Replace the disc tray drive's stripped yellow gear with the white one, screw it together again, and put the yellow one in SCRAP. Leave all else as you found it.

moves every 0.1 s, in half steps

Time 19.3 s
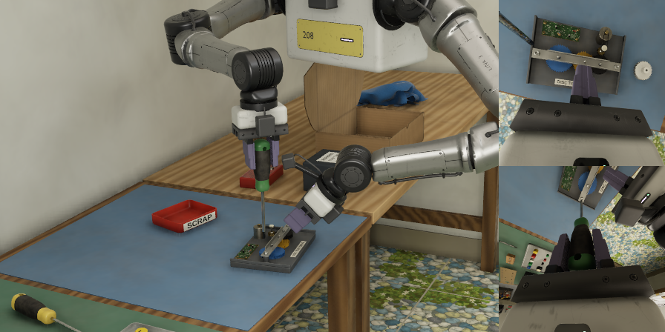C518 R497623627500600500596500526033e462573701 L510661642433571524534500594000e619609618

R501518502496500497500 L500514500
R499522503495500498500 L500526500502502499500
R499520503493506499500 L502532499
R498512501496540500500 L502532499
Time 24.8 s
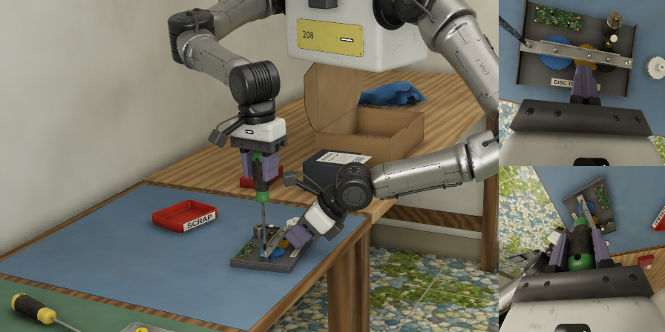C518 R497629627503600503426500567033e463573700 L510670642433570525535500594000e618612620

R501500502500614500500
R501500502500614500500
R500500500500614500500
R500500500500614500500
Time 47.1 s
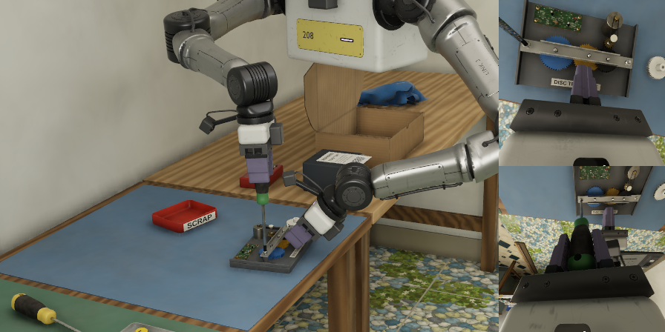C518 R496630627505600499509500600033e461573701 L510670642433570525535500594000e618612620

R501506502501384502500
R501506502500384500500
R499506503500386500500
R499506503500386500500
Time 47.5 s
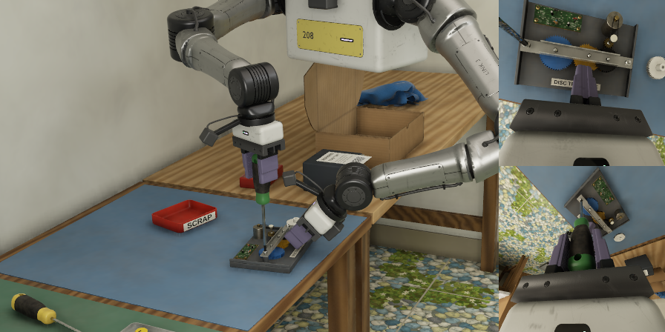C518 R497630627503600503433500574033e463572700 L510670642433570525535500594000e618612620

R501506502500384500500
R501504502500390500500
R501498502500430500500
R499492503500480500500
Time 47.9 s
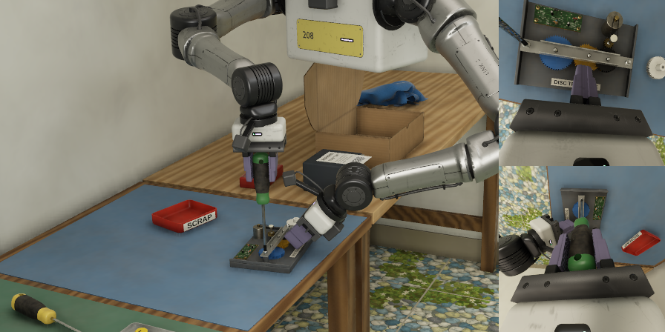C518 R497630627500600505401500512033e464571699 L510670642433570525535500594000e618612620

R498490501500542500500
R500494500500588500500
R500498500500610500500
R501500502500612500500
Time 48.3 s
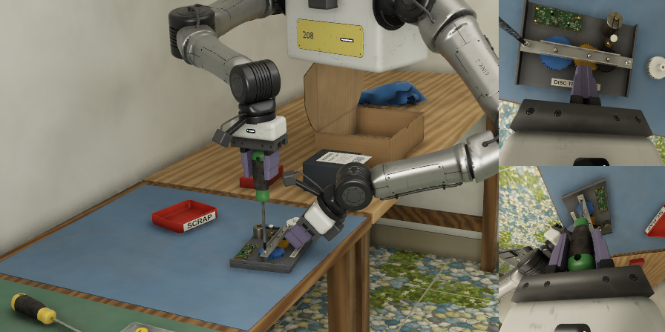C518 R496628627502600504419500559033e463570699 L510670642433570525535500594000e618612620

R501500502500614500500
R501500502500614500500
R498500501500614500500e489510510
R498500501500614500500
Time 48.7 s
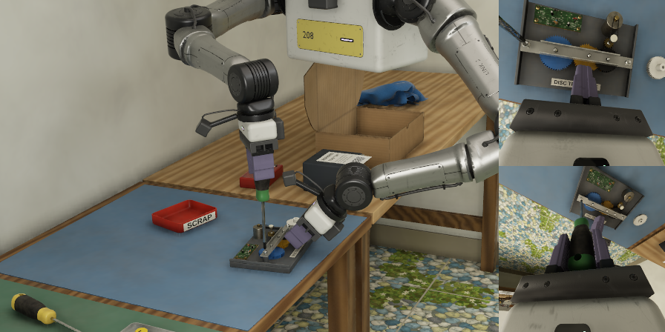C518 R496628627504600501488500599033e462571700 L510670642433570525535500594000e618612620

R501502502500616500500
R501500502500616500500
R501500502500614500500
R500500500500612500500
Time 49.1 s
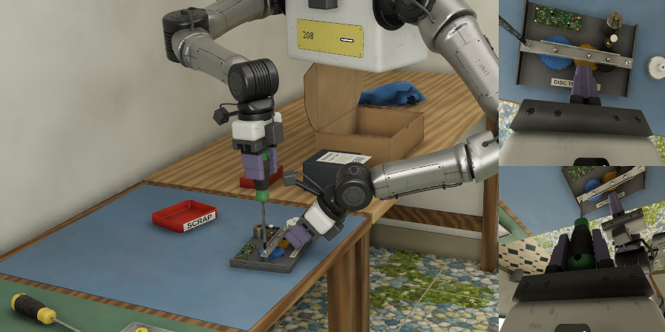C518 R497628627503600497566500575033e460572701 L510670642433570525535500594000e618612620

R500500500500614500500
R499500503500614500500
R499500503500614500500
R500500500500614500500
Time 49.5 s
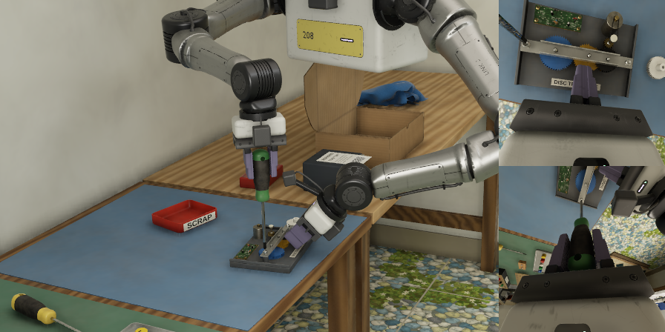C518 R496628627500600496600500502033e460573702 L510670642433570525535500594000e618612620

R502500499500614500500
R501500502500614500500
R501500502500614500500
R501500502500614500500
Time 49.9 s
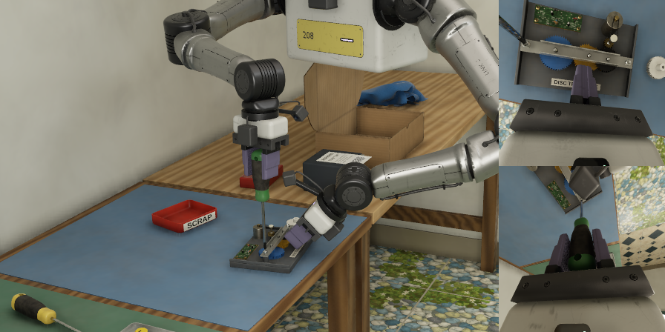C518 R496628627497600497569500428033e461573701 L510670642433570525535500594000e618612620

R501500502500614500500
R498500501500616500500
R500500500500616500500
R500500500500606500500
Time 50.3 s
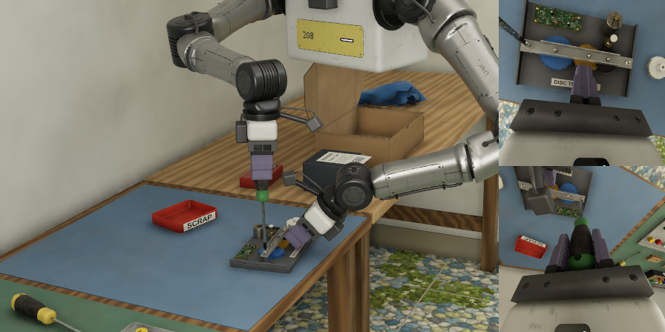C518 R497628627495600500492500400033e463575700 L510670642433570525535500594000e618612620

R500500500500568500500
hold
R501500502500504500500
hold
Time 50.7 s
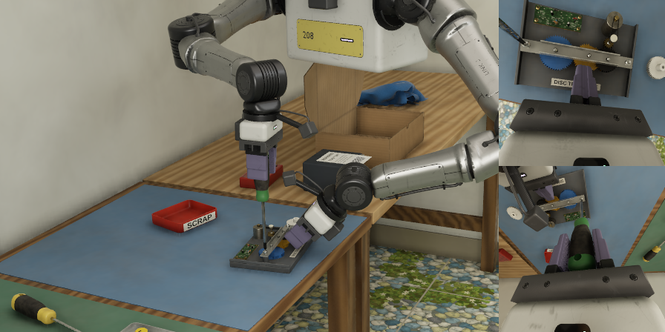C518 R497628627496600501463500407033e464575700 L510670642433570525535500594000e618612620

hold
R499508503
R499516503502494499500
R501514502502456499500
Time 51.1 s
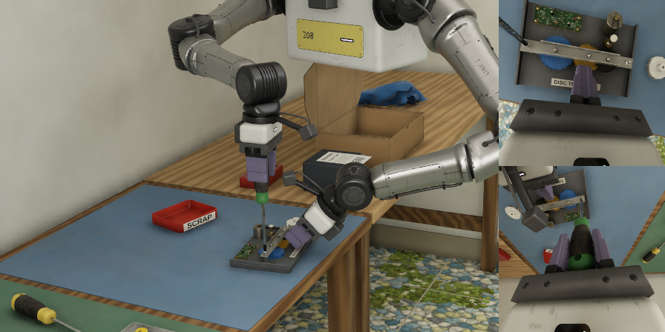C518 R496629627496600501467500405033e464576700 L510670642433570525535500594000e618612620

R501508502500414500500
R501508502500392500500
R501506502500390500500
R501504502500390500500
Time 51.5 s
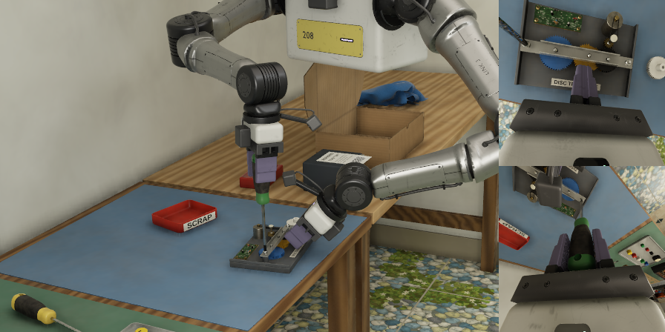C518 R497630627496600498541500409033e463575700 L510670642433570525535500594000e618612620

R501504502499390498500
R501504502502390499500
R501504502500392500500
R501504502500392500500
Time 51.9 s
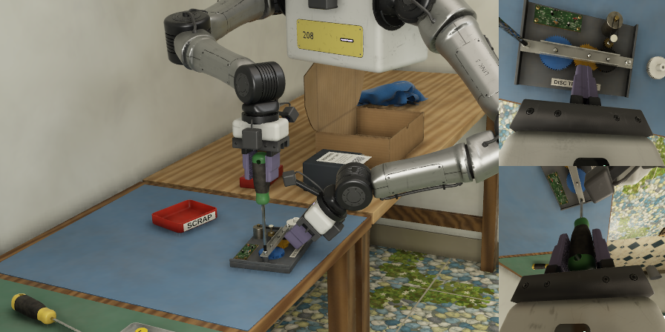C518 R497630626498600495594500465033e461573701 L510670642433570525535500594000e618612620

R499504503502392499500
R499504503502390499500
R499504503500390500500
R501504502500390500500
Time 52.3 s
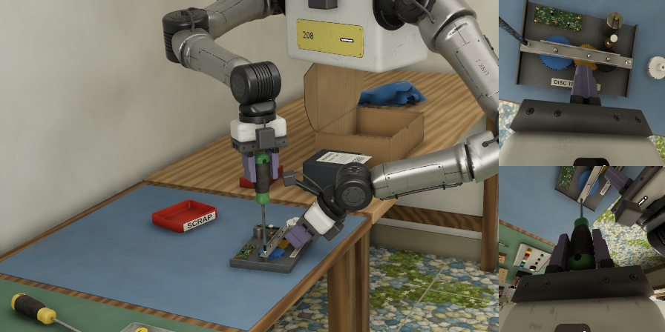C518 R496630627502600496591500542033e460572701 L510670642433570525535500594000e618612620

R501502502500392500500
R499502503500392500500
R499502503500390500500
R498502501500392500500
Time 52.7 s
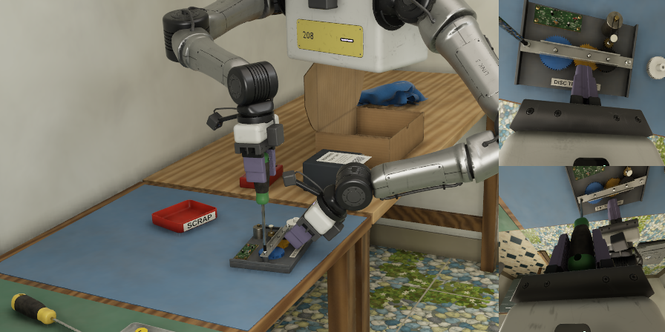C518 R496630627504600498535500594033e460572701 L510670642433570525535500594000e618612620

R500502500501392502500
R501500502501390502500
R501498502500388500500
R498496501500388500500
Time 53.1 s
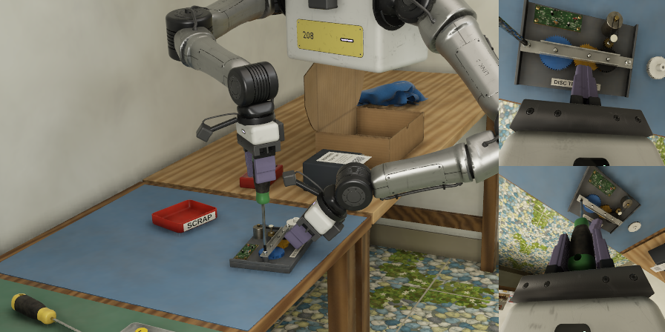C518 R497629627504600502456500590033e462571700 L510670642433570525535500594000e618612620

R500496500500394500500
R500492500500434500500
R501488502500474500500
R501484502
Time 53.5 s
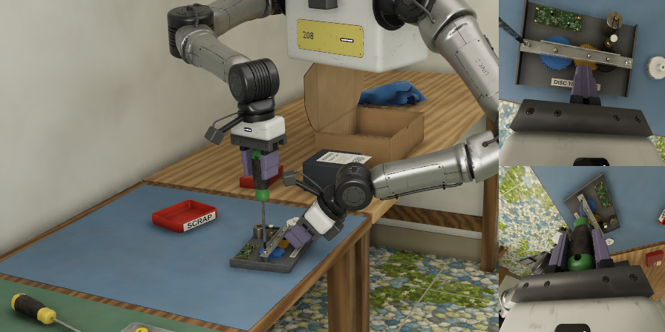C518 R497628627503600503425500566033e463570699 L510670642433570525535500594000e618612620

R501486502
R498490501
hold
hold
hold
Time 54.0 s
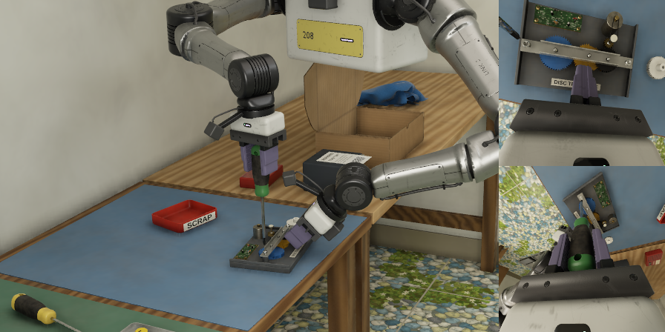C518 R496626627503600503425500566033e463569700 L510670642433570525535500594000e618612620

R499500512500506500500
R498498523500512500500
R496494540500520500500
R498492555500526500500
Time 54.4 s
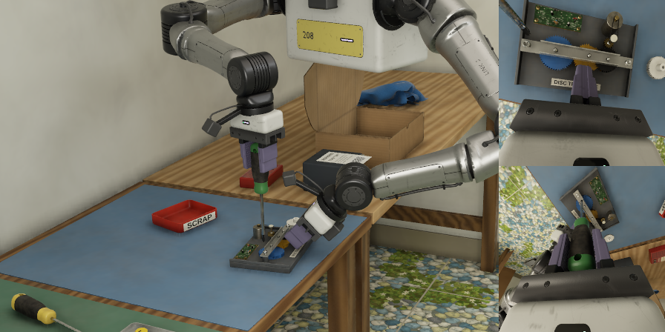C518 R496625631503600503430500572033e458568702 L510670642433570525535500594000e618612620

R505494563500532500500
R513496565502534499500e457502535
R520498566502534499500e464508531
R524500564502534499500
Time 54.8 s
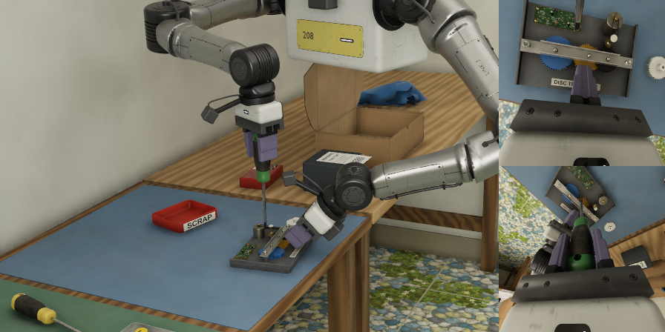C518 R498624644504600502449500586033e449568709 L510670642433570525535500594000e618612620

R529502562500534500500
R534504559500534500500
R539506550502534499500
R538508539502532499500
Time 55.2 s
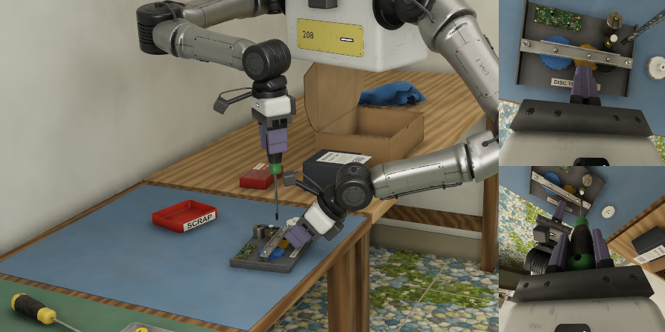C518 R505625656504600501472501596033e445569713 L510670642433570525535500594000e618612620

R530510528500524500500
R520510517500522500500
R510506506502552499500
R504504503502588499500
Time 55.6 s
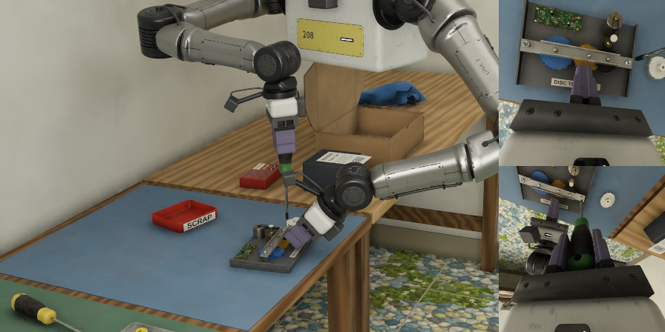C518 R509627660504600500497500600033e445571713 L510670642433570525535500594000e618612620

R500504500500608500500
R498504501500612500500
R500502500500612500500
R500502500500612500500
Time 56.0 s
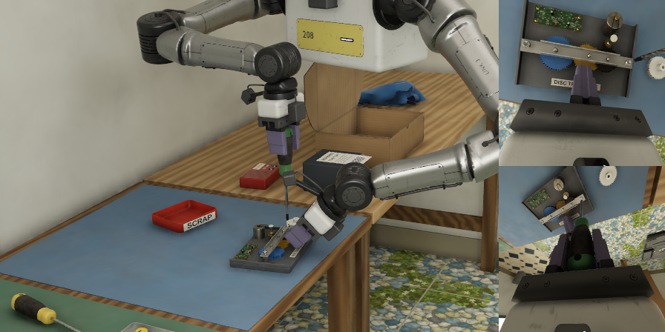C518 R509627660503600497570500572033e445575714 L510670642433570525535500594000e618612620

R500502500500612500500
R498502501500612500500
R501504502500612500500
R501504502500612500500
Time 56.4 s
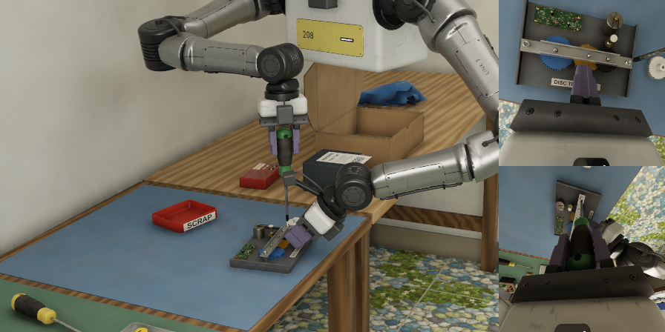C518 R509628660500600495600500499033e446579714 L510670642433570525535500594000e618612620

R501504502500612500500
R498502501500612500500
R498502501502612499500
R501504502502612499500
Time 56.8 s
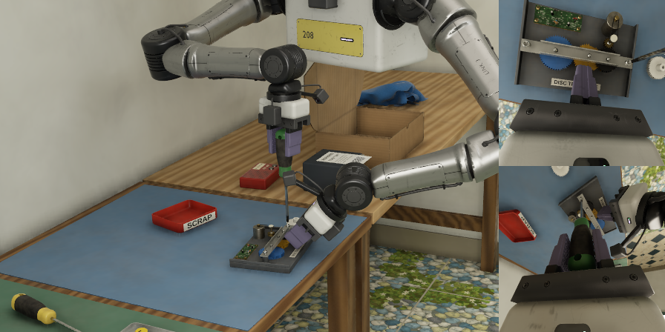C518 R509629660497600497567500426033e448584714 L510670642433570525535500594000e618612620

R501504502500612500500
R501504502501606502500
R498502501500566500500
R501500502500526500500
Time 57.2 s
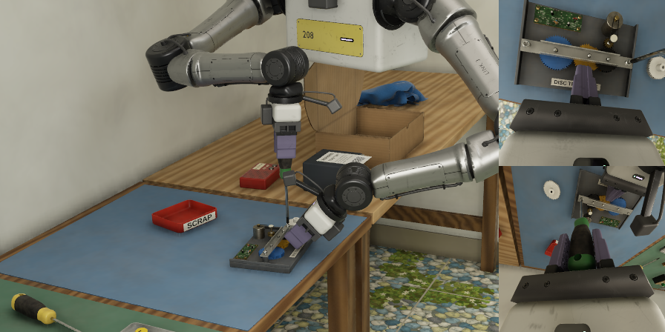C518 R509629660496600500505500400033e450590715 L510670642433570525535500594000e618612620

hold
hold
R500508500
R500514500500492500500
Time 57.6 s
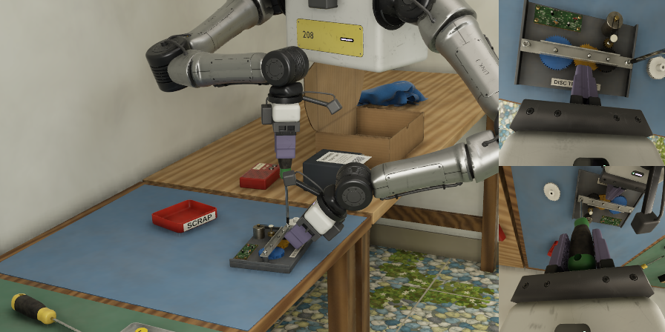C518 R509630660496600500503500400033e450590715 L510670642433570525535500594000e618612620

R501512502500454500500
R501508502500412500500
R501508502500390500500
R501508502500386500500
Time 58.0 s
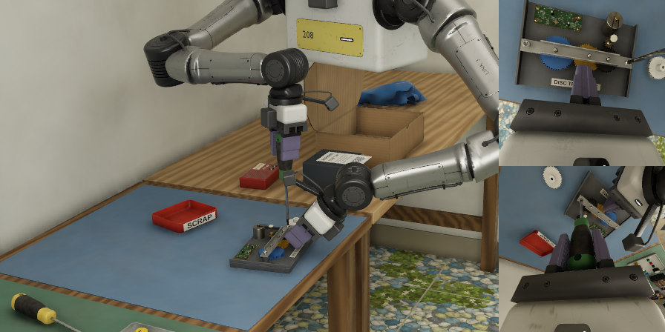C518 R509630660496600498552500415033e449586714 L510670642433570525535500594000e618612620

R501508502500384500500
R501508502499384498500
R499508503499384498500
R501506502500384500500
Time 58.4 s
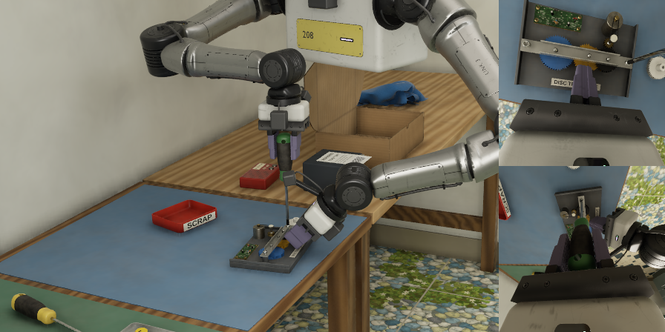C518 R509631660499600496598500481033e447581714 L510670642433570525535500594000e618612620

R502506504500384500500
R502506504500384500500
R502506504500384500500
R501506502500386500500
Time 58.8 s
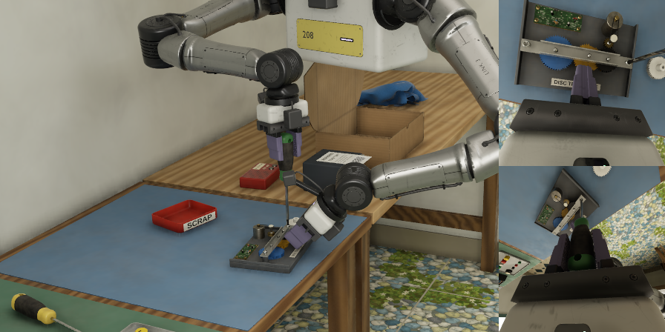C518 R509630660502600496580500560033e446576714 L510670642433570525535500594000e618612620

R501506502500384500500
R499506503500384500500
R502506504500384500500
R502506504500384500500
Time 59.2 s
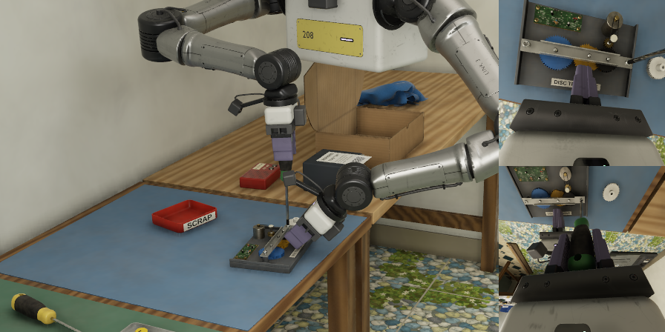C518 R509630660504600499510500600033e446572713 L510670642433570525535500594000e618612620

R499506503500384500500
R499506503500384500500
R499506503500384500500
R499506503501384502500
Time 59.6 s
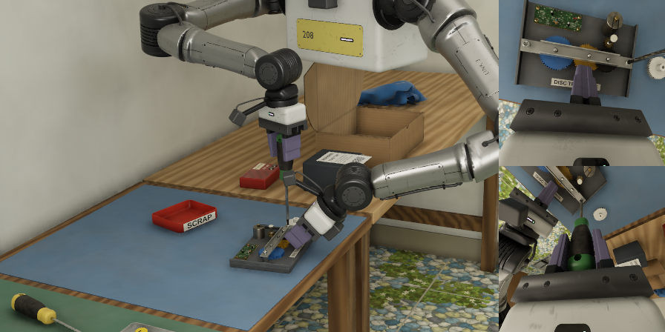C518 R509630660503600503433500574033e447570712 L510670642433570525535500594000e618612620

R499506503500384500500
R499506503500386500500
R501506502500384500500
R501504502501392502500
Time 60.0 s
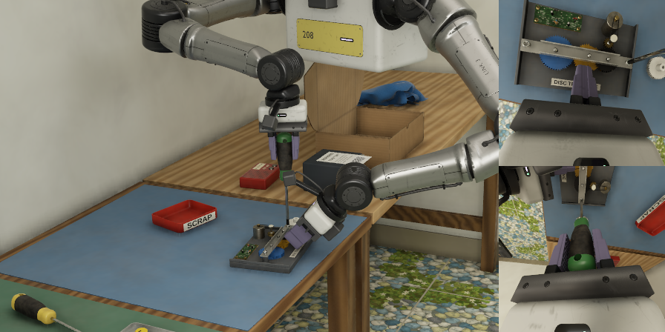C518 R509630660500600504400500501033e448567710 L510670642433570525535500594000e618612620

R501498502500430500500
R499492503500480500500
R499490503500540500500
R501494502500588500500
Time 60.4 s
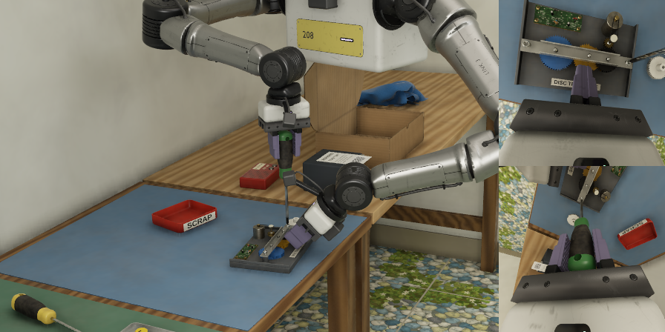C518 R509629660499600504402500483033e448566710 L510670642433570525535500594000e618612620

R501500502500610500500
R501500502500612500500
R500500500500614500500
R500500500500614500500
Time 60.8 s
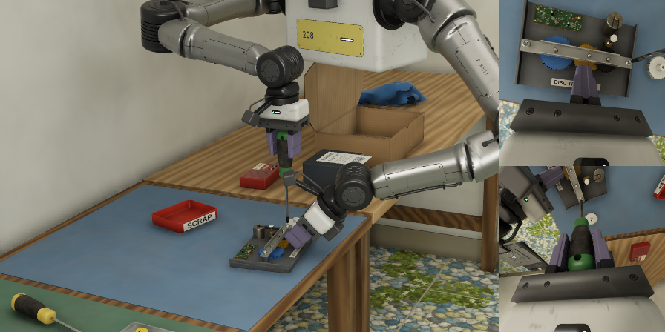C518 R509629661502600503420500559033e447568711 L510670642433570525535500594000e618612620

R500500500500614500500
R501500502500614500500
R501500502500614500500
R500500500500614500500
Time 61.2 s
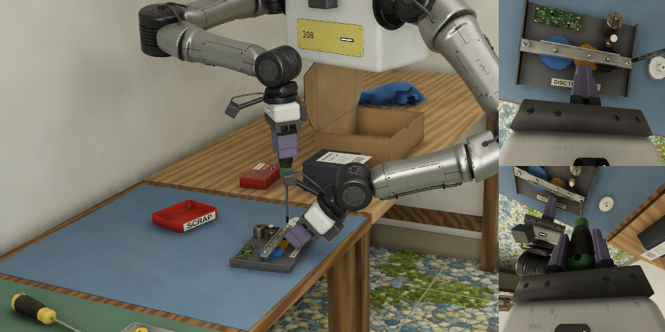C518 R509629661504600501490500599033e446570712 L510670642433570525535500594000e618612620

R500500500500614500500
R500502500500614500500
R500502500500614500500
R500500500500614500500
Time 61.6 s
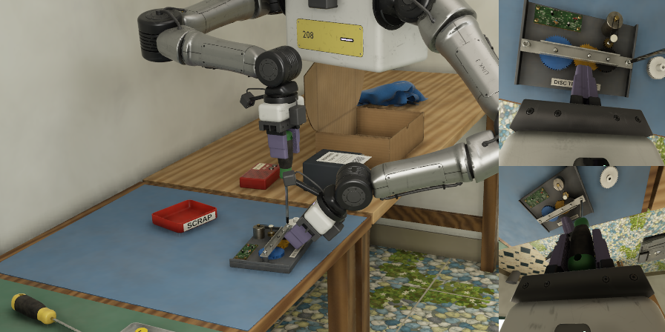C518 R509629660503600498567500575033e445573713 L510670642433570525535500594000e618612620

R500498500500614500500
R501500502500614500500
R501502502500614500500e505512497
R501500502500614500500
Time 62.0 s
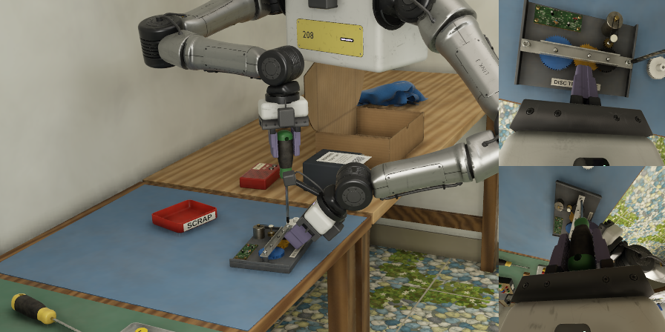C518 R509629660500600496600500501033e446577714 L510670642433570525535500594000e618612620

R498500501500614500500
R498500501500614500500
R501500502500614500500
R501500502500616500500
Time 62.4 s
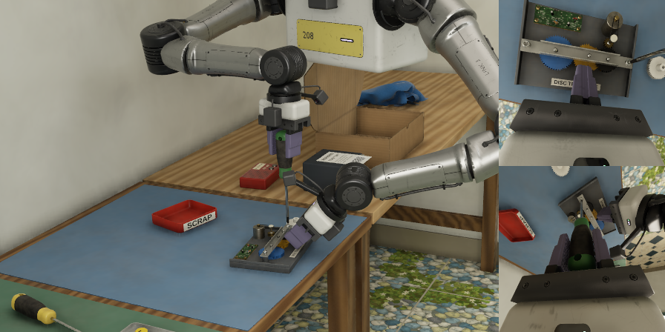C518 R509629660497600497568500427033e447581714 L510670642433570525535500594000e618612620

R499500503500614500500
R498500501500606500500
R500500500500568500500
R501500502500526500500
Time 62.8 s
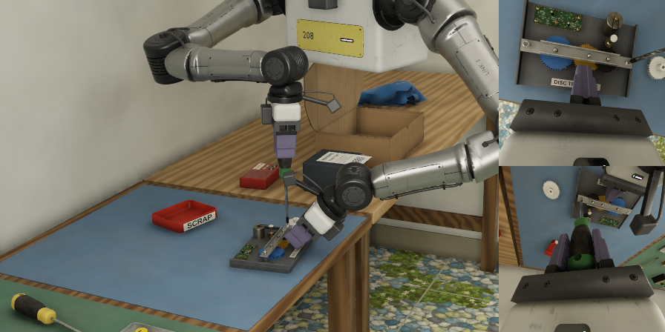C518 R509629660496600499505499400033e449586714 L510670642433570525535500594000e618612620

hold
hold
R501508502
R501516502500492500500
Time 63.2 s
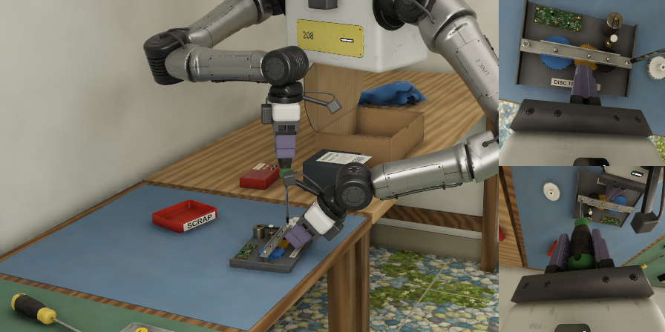C518 R509630660496600499503499400033e449586714 L510670642433570525535500594000e618612620

R501514502500454500500
R501506502500412500500
R501506502500390500500
R501506502500384500500
